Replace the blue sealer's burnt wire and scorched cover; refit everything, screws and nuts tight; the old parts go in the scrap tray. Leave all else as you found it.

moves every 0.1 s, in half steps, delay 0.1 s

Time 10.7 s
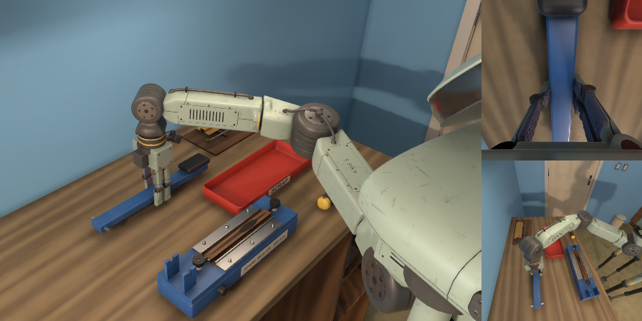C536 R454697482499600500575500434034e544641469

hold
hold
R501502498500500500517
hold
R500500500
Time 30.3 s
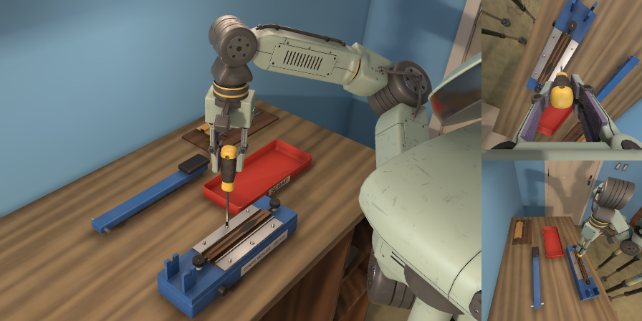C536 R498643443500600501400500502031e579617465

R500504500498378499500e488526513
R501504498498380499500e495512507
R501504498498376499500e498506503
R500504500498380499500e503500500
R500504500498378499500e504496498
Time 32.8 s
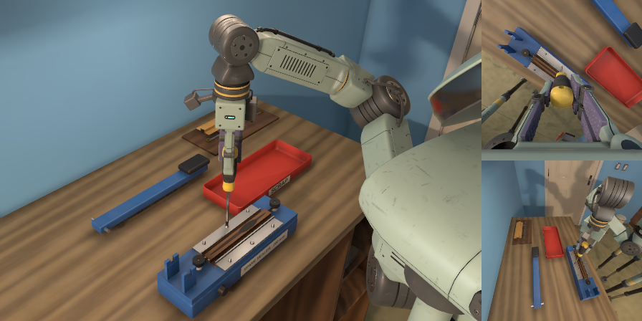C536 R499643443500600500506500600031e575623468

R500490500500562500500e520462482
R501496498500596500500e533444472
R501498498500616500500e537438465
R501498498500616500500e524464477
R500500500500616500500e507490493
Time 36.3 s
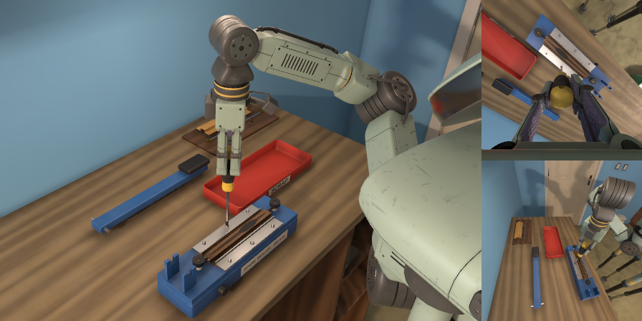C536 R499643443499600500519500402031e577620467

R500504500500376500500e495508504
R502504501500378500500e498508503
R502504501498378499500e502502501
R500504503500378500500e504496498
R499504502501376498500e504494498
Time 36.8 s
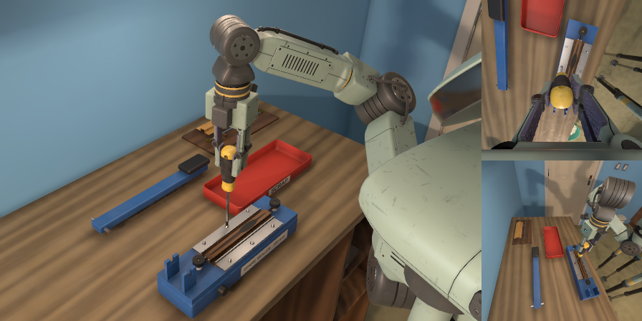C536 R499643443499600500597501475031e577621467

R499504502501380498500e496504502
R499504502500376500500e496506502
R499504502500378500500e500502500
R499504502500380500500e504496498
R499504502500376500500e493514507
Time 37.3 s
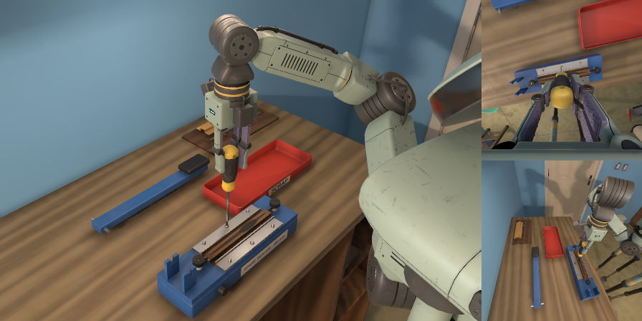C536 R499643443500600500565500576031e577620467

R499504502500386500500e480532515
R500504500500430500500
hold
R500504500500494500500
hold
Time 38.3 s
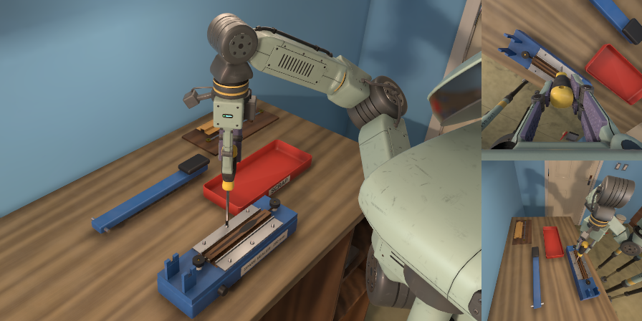C536 R498642443500600500520500598031e576620467

R501498498500612503500e538444468
R501500498500618500500e526456474
R500500500498616499500e508482489
R500500500500618500500e506488492
R500500500500618500500e505492493
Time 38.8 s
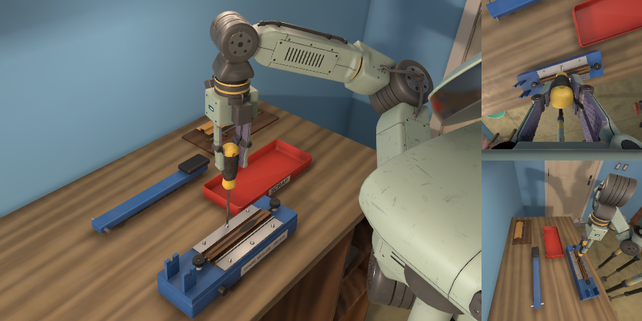C536 R499642443500600500595500532031e582611462

R501498498500618500500e500498500
R500498500500620500500e498504503
R498500499500620500500e498504503
R498500499500616500500e497502500
R498500499500616500500e500500500
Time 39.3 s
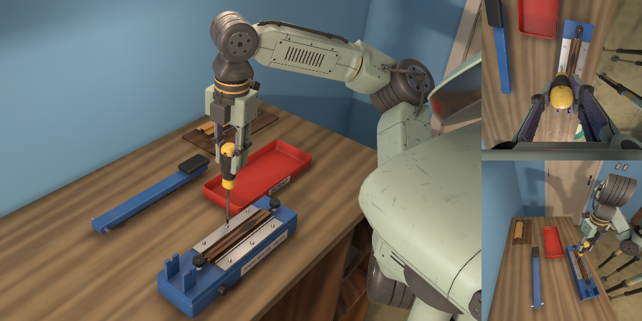C536 R499642443500600500571500430031e581611462

R500500500500620500500e500500500
R500500500500618500500e499500502
R498500499500618500500e499502502
R498500499500618500500e496504502
R500500500500618500500e501498498
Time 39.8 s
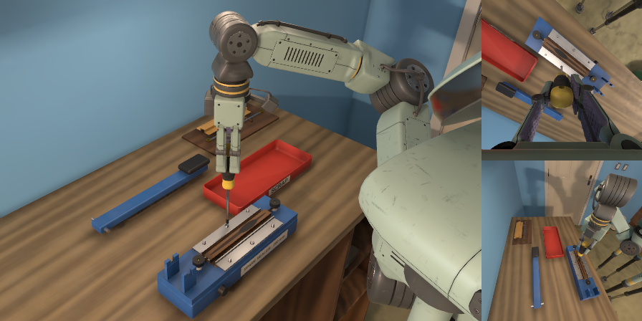C536 R498642443500600500469500405031e581611462

R499498502500618500500e502494497
R499498502500618500500e501498498
R500500500500616500500e500502500
R500500500500618500500e500504503
R500500500500610500500e497510508
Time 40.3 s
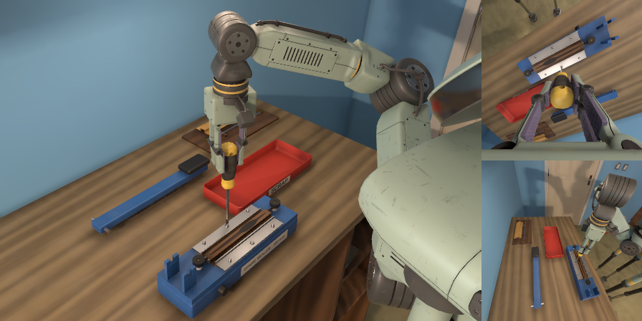C536 R498642443500600500401500484031e581611461

R500506500500568500500e496514509
R499514502500516500500
R500510500500456500500e493522513
R501504498500406500500e483536520
R500504500500384500500e474546526
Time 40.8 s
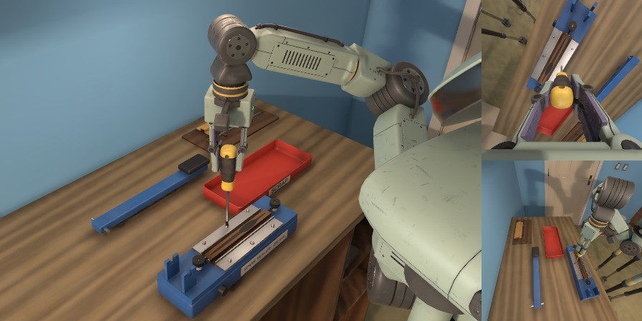C536 R498643443500600501400500502031e579616465

R500504500498378499500e483532517
R500504500498378499500e497510505
R501504498498376499500e502504501
R501504498498380499500e502502501
R500504500498380499500e502502501
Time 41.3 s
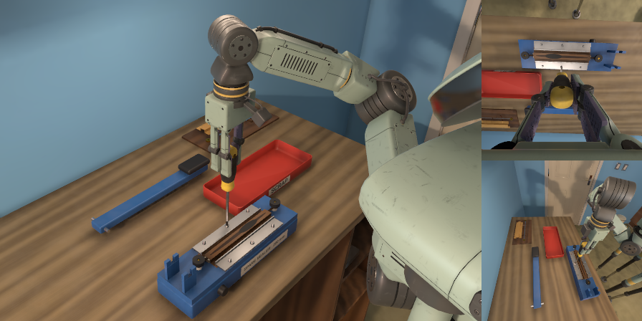C536 R498643443500600501455501411031e577620467

R502504501498378499500e500506503
R502504501498376499500e500506503
R502504501500380500500e503500500
R500504500500380500500e504496498
R500504500501378498500e496504502
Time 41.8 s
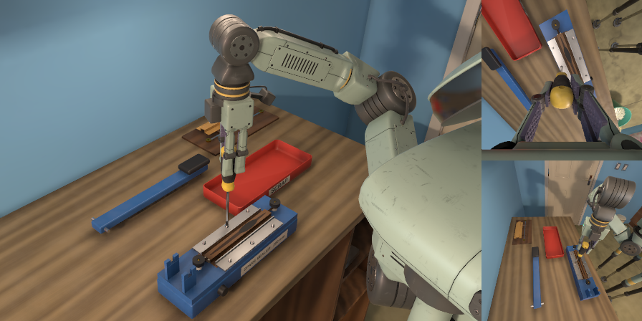C536 R499643443499600500559501420031e577620467

R500504500501376498500e498506503
R500504503498376499500e502502501
R500504503498380499500e507496497
R502504501500380500500e502502501
R500504500500376500500e499504502
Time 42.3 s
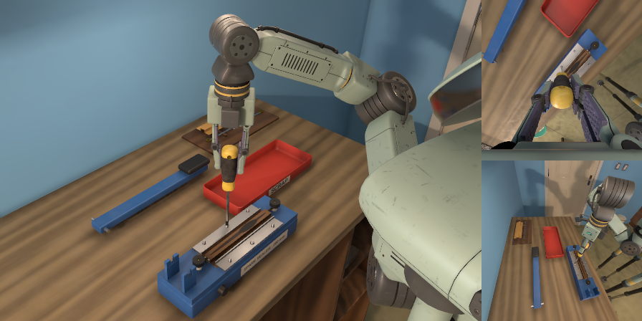C536 R499643443500600500598500518031e577621467

R499504502500376500500e499502502
R499504502500378500500e500502500
R499504502500378500500e500502500
R499504502500388500500e494512505
R499504502500426500500
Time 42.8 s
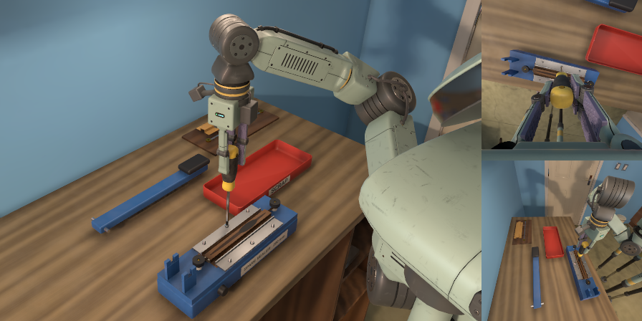C536 R499643443500600500526500596031e576621467

hold
R500504500
R500504500500498500500
hold
hold
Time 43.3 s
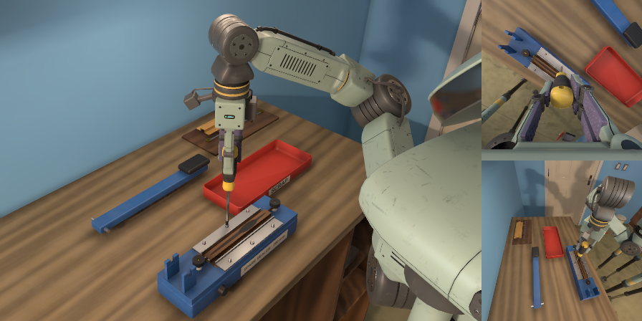C536 R499643443500600500505500600031e575623468

R500496500500508500500
R500490500500524500500
R500490500500560500500e521462481
R500494500500596500500e535444471
R503498500500614500500
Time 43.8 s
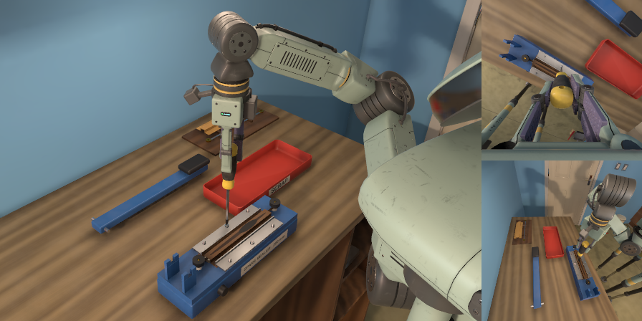C536 R498642443500600500537500593031e579615464

R503500500500618500500e521468481
R500500500500618500500e507490493
R500500500500618500500e502498497
R498500499500620500500e502498497
R501498498500616500500e501498498
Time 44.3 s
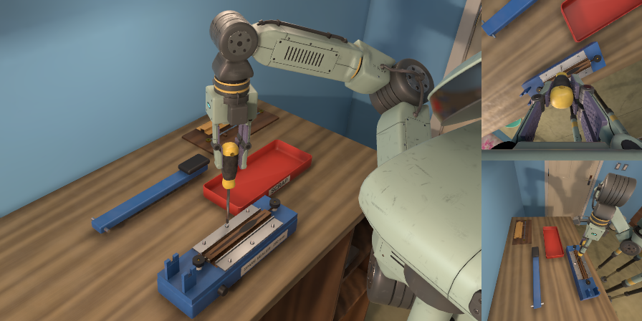C536 R499642443500600500600500510031e582611461

R501498498500618500500e500498500
R500500500500618500500e500500500
R498500499500616500500e497502500
R498500499500616500500e496504502
R498500499500616500500e495504504
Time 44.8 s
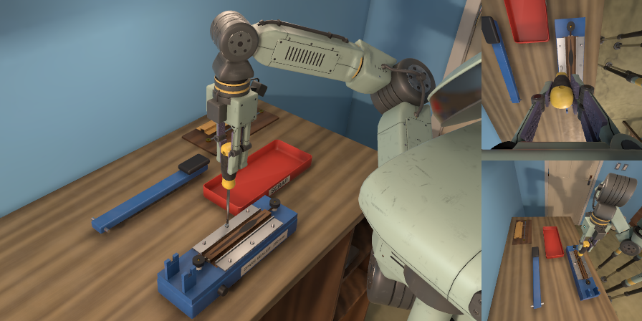C536 R499641443500600500554500416031e582611461

R500500500500618500500e495504504
R500500500500616500500e496502502
R500500500500618500500e501492496
R497500500500616500500e502492494
R499500502500620500500e498498499
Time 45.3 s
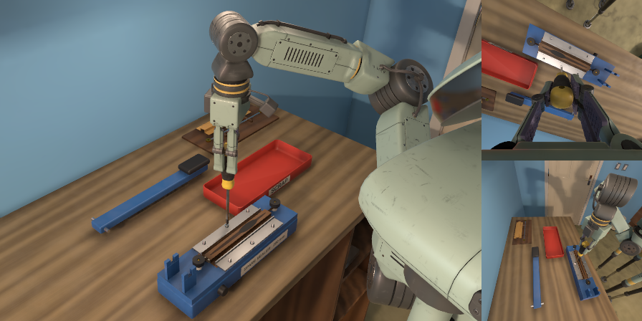C536 R498642443500600500450500414031e581610461

R499500502500618500500e498504503
R500498500500618500500e498504503
R500498500500620500500e499502502
R500500500500610500500e504496498
R500508500500566500500
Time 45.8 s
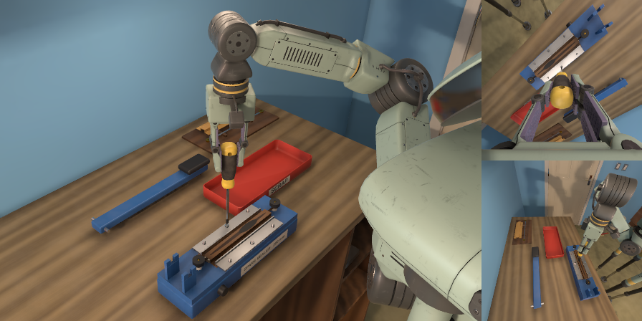C536 R498641443500600500400500505031e581611461

R500512500500518500500
R500510500500454500500
R500504500500406500500e481542526
R500504500498384499500
R500504500497380500500e480540520
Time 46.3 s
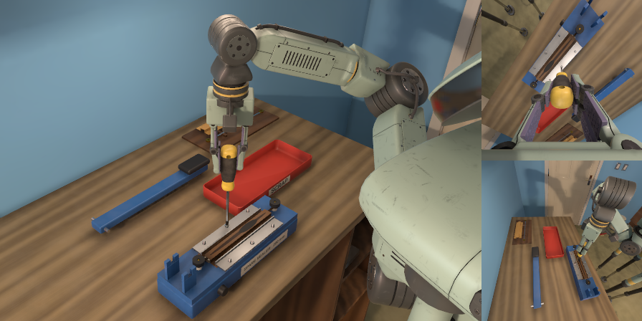C536 R498643443500600501402500480031e578618466

R500504500498378499500e494516508
R501504498500378500500e497510505
R501504498500378500500e498508503
R500504500498380499500e503500500
R500504500498378499500e504496498
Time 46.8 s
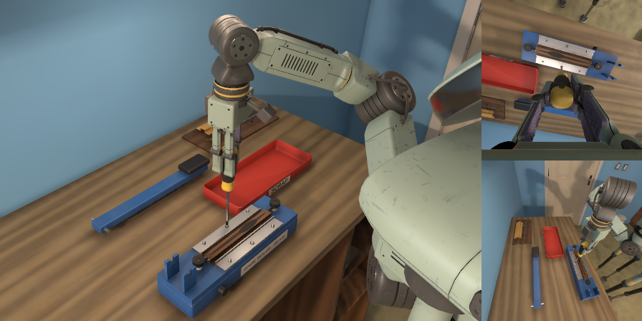C536 R498643443500600501475501403031e577620467

R500504500498380499500e500506503
R502504501498376499500e498508503
R502504501498380499500e502504501
R502504501500378500500e503498500
R500504500500378500500e500500500
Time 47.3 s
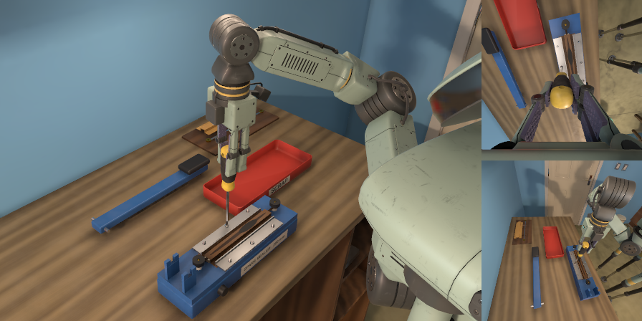C536 R499643443499600500576501435031e577620467

R499504502501378498500e499502502
R499504502501380498500e499502502
R500504503500378500500e499504502
R500504503500376500500e500502500
R499504502500378500500e503500500
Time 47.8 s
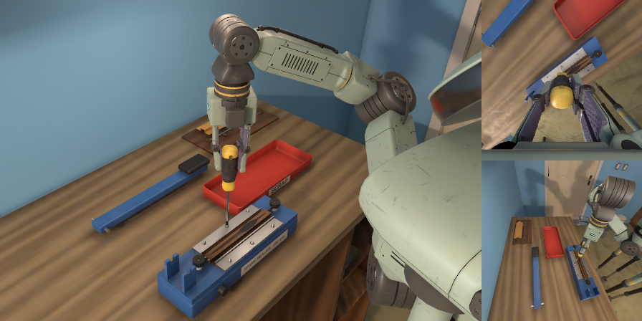C536 R499643443500600500591500541031e577621467

R499504502500380500500e501496498
R499504502500378500500e494510505
R499504502500386500500e481530513
R500504500500428500500
R500504500500474500500
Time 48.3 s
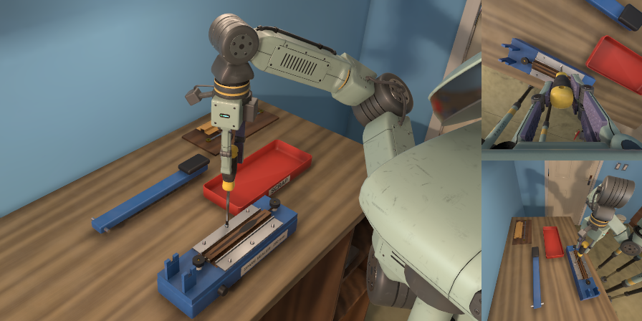C536 R499643443500600500510500599031e574624469

hold
hold
R499496502500508500500
R499490502500522500500e509480491
R500490500500556500500e522462484
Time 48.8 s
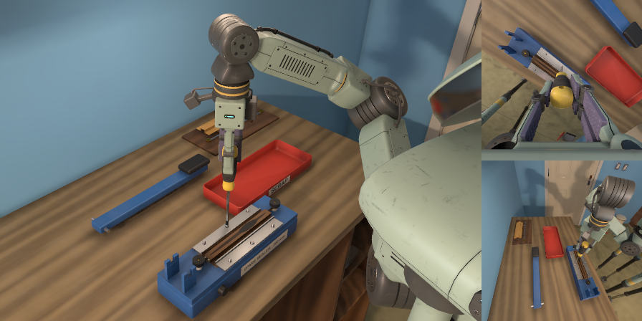C536 R498642443500600500510500599031e575623468

R501494498500590500500e532452476
R501498498500606500500e534446470
R500500500500610500500
R500500500500608500500e518472481
R501500498500608500500e506494495
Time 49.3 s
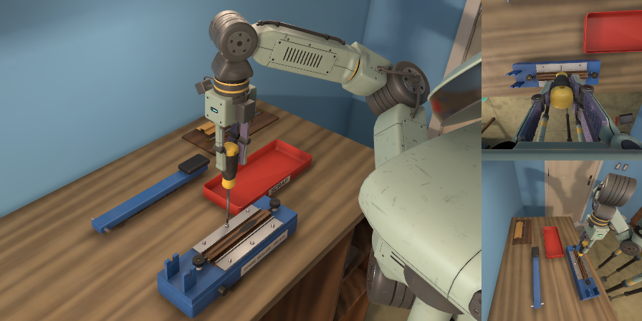C536 R499641443500600500582500557031e582611461

R501500498500612500500e502502501
R500498500500608500500e498506506
R500498500500608500500e499502502
R500500500500610500500e501498498
R498500499500610500500e500500500
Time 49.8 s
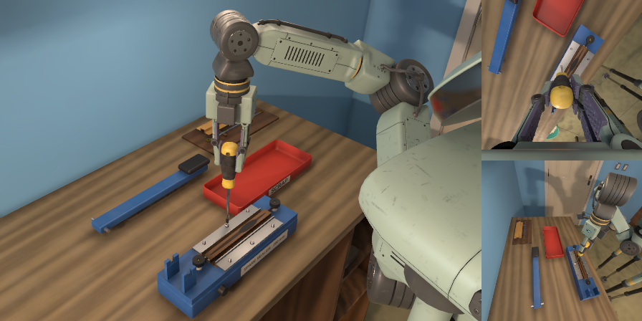C536 R499641443500600500591500459031e582611461

R498500499500608500500e497500500
R498500499500610500500e500496497
R500500500500610500500e500500500
R500500500500608500500e499502502
R500500500500602500500e494508505
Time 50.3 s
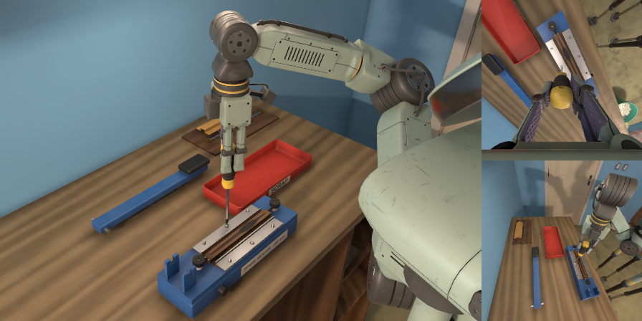C536 R499641443500600500513500401031e581611462

R500506500500566500500
R500512500e498510506
R500510500500504500500
hold
hold
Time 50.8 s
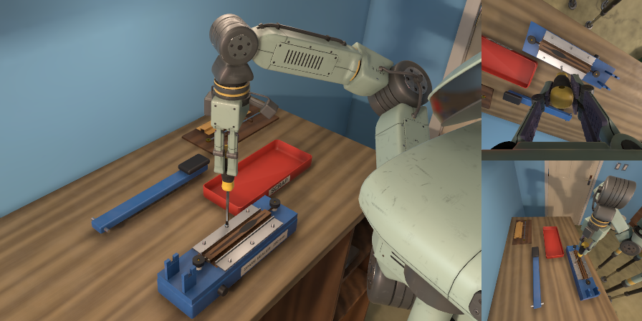C536 R498643443500600500474500403031e581613463

R500504500498472499500
R500504500498446499500
R500504500498434499500
R500504500500434500500e483532517
R500504500500434500500e495514507
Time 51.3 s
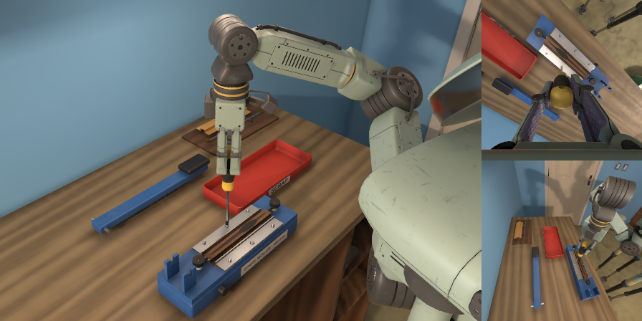C536 R498643443500600501511501401031e577619466

R502504501498436499500e502504501
R502504501498434499500e498510506
R500504500500436500500e502502501
R500504500498436499500e500500500
R500504500498434499500e504496498
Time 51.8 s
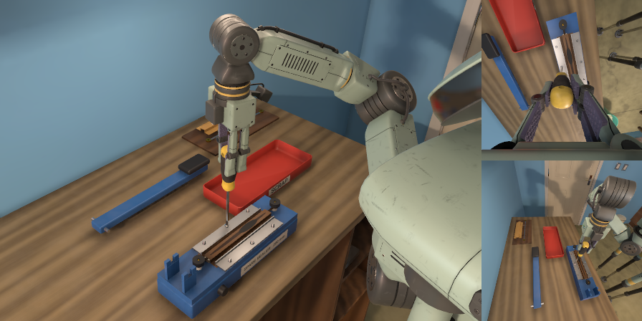C536 R499643443500600500565501424031e577620467

R500504500498434499500e499504502
R500504500500434500500e499504502
R500504500500436500500e500502500
R500504500500434500500e504496498
R500504503498434499500e503498500
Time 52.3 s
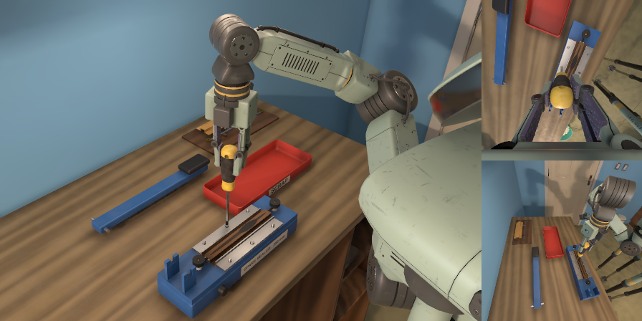C536 R499643443500600500596501473031e577619466

R500504503498434499500e497508505
R500504500500434500500e500502500
R500504500500434500500e500500500
R500504500500434500500e502494497
R499504502500434500500e499504502
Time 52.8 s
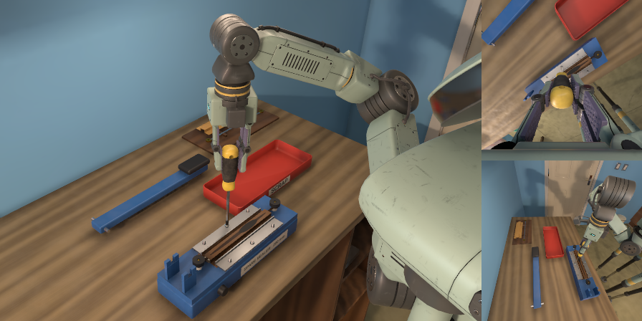C536 R499643443500600500594500533031e578619466

R499504502500436500500e499504502
R499504502500436500500e499502502
R499504502500436500500e495508504
R500504500500434500500e500500500
R499504502500432500500e496504502
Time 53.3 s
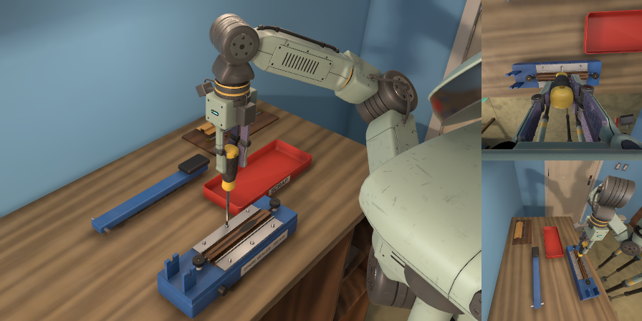C536 R499643443500600500560500580031e577620467

R500504500500436500500e499504502
R499504502500434500500e497502500
R499504502500438500500
R500504500500462500500
hold
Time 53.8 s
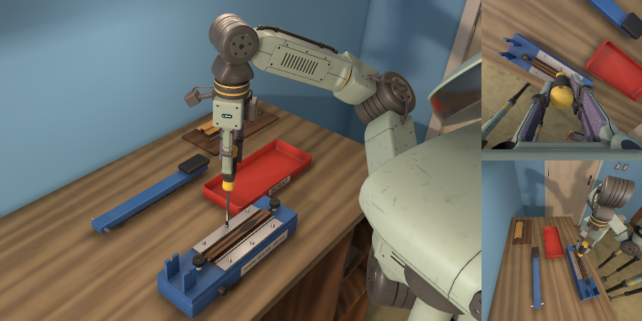C536 R498643443500600500508500600031e575622468

R500504500500496500500
hold
R499500502500500500500
R500490500500508500500e505486493
R501478498500522500500e509472487
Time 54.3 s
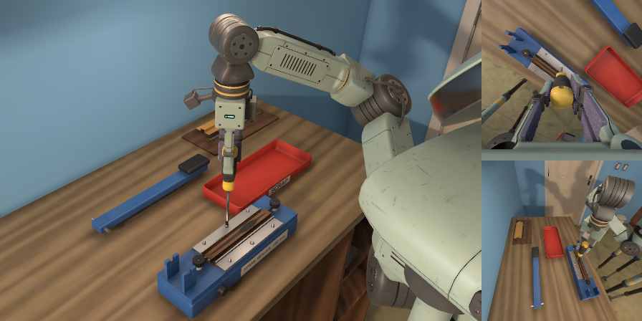C536 R498643443500600500506500600031e575622468

R505480493500552500500e520460480
R507492493500582500500e531452473
R510498493500602500500e537450470
R511500491500610500500e528468478
R510500490500612500500e514488490
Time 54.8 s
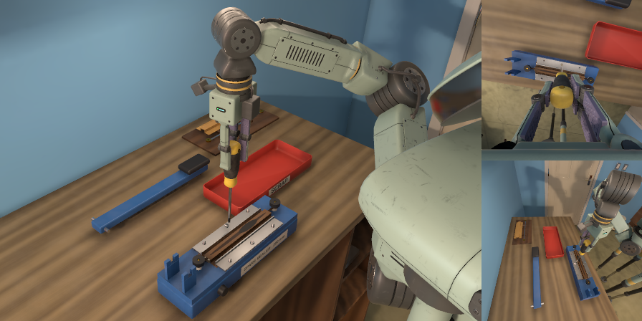C536 R500640442500600500567500574031e583611461

R509500491500614500500e510498497
R510500493500614500500e508500499
R510500493500612500500e510498497
R510498490500612500500e510496497
R510498490500616500500e510498497
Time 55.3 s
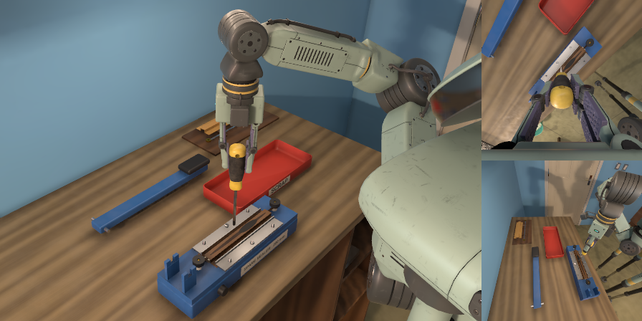C536 R503640439500600500598500479031e585610460

R511500491500616500500e507502500
R510500493500616500500e506504502
R509500491500614500500e506504502
R510500490500614500500e507502500
R511500491500616500500e508500499
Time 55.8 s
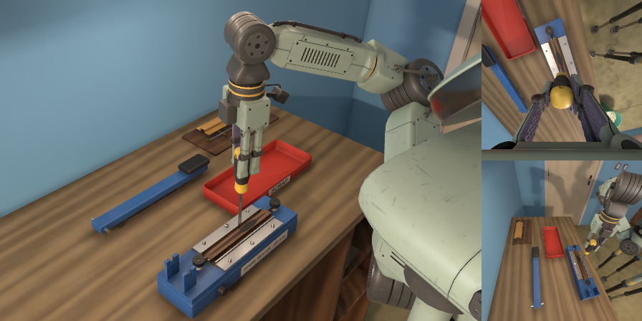C536 R506640437500600501528501404031e587610460

R510498493499614502500e510498497
R509500491497614500500e506504502
R510500490498612499500e504504501
R510500490500614500500e508498496
R511498491500614500500e508500499
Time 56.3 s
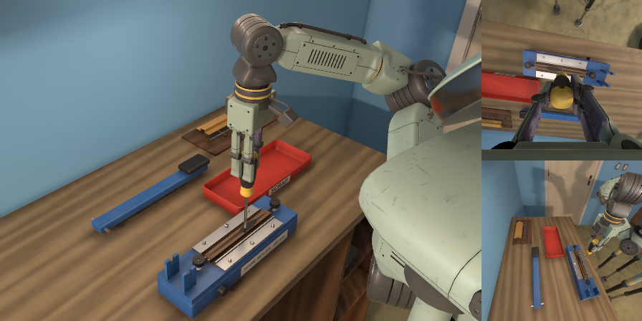C536 R508640434500600500430500429031e589610460

R511498491500614500500e507500500
R510500493500616500500e511496495
R509500491500614500500e509496494
R509500491500604500500e509496494
R506506495500582500500e515488489
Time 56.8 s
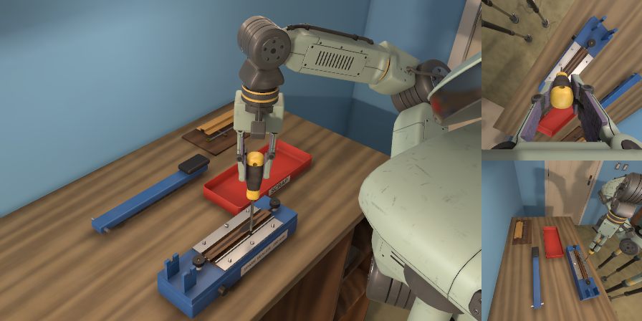C536 R511640432500600500403500526031e592609459

R505510496500558500500
R504508498500530500500
hold
R500500500
hold
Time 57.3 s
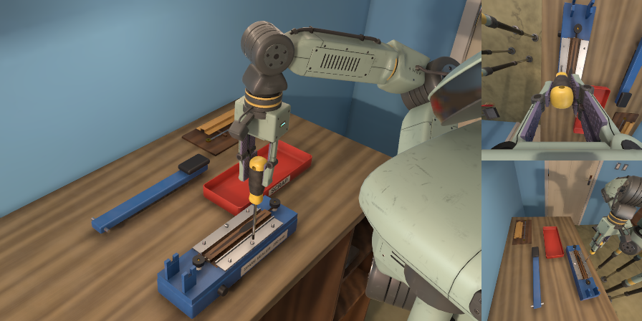C536 R512641431500600500419500558031e595607456

R500500500500504500500
R499504502500530500500e495510507
R499510502500552500500
R498512499500538500500
R501510498500506500500
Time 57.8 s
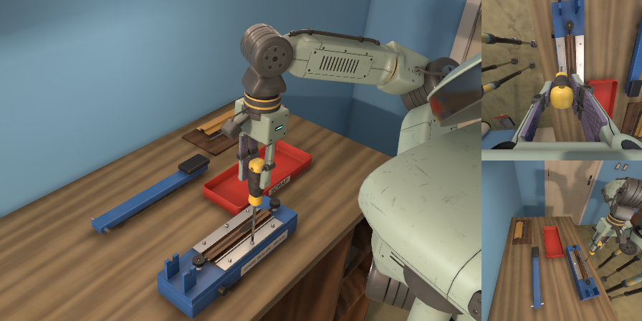C536 R512643431500600500436500577031e595606455

R500506500500454500500
R499504502498408499500
R498502499498388499500e459560547
R498502499500380500500
R501502498499380502500e472546529
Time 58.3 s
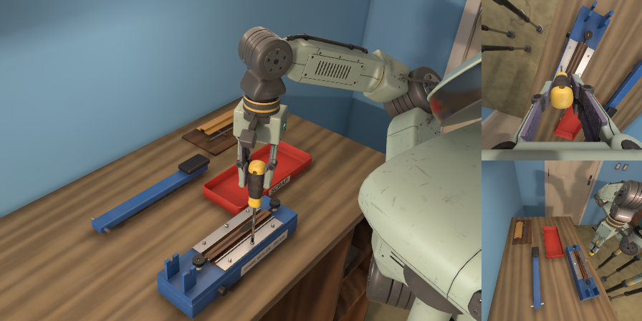C536 R512644431500600501401500511031e587619465

R500502500497384500500e495512507
R501502498498382499500e503500500
R500502497498382499500e504496498
R500502500498382499500e500500500
R501502498498384499500e497508505
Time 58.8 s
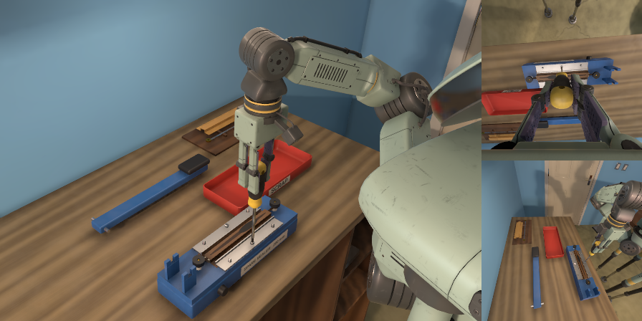C536 R512644431500600501444500417031e586620466

R501502498498382499500e499504502
R501502498498384499500e500502500
R502502501498384499500e504498498
R502502501498384499500e502502501
R502502501500384497500e503498500
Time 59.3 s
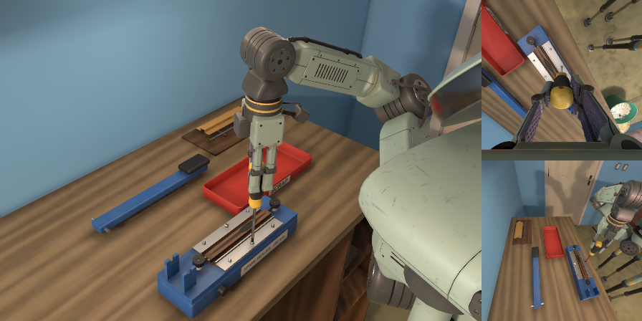C536 R512644431499600500547500412031e586621466

R500502500501382498500e500500500
R500502500501382498500e504496498
R502502501500382500500e500500500
R502502501500384500500e504498498
R499502502500384500500e500500500
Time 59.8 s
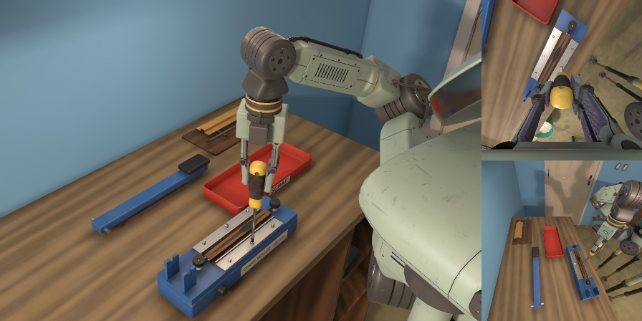C536 R512643431499600500600501502031e587620466

R499502502501384498500e495506504
R499502502500384500500e499502502
R499502502500384500500e502502501
R499504502500384500500e504498498
R499502502500384500500e498506503
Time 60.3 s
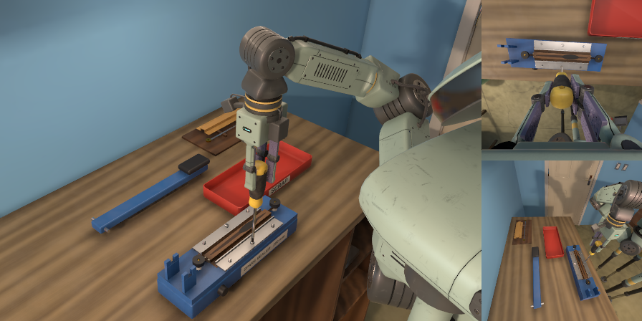C536 R512643431500600500545500589031e586621466

R500502500500390500500e478530516
R500504500500432500500
R499504502500476500500
hold
hold
